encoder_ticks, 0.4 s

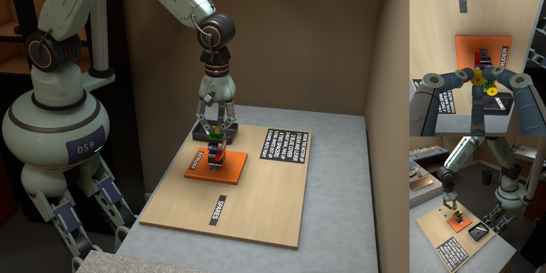R joints -13 24 97 -3 50 -159, 484 111 163, 1 -1 -100, -99 11 -1, 16, tips 0 -15 146, 14 8 146, -15 8 146. Torso joints 251. Base. Camera 1110 -698 717, -56 67 -49, 78 63 -3
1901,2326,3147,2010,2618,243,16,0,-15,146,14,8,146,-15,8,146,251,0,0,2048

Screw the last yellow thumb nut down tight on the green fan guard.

1877,2333,3156,2008,2603,184,1,0,-5,141,1,0,138,-1,1,139,251,0,0,2048
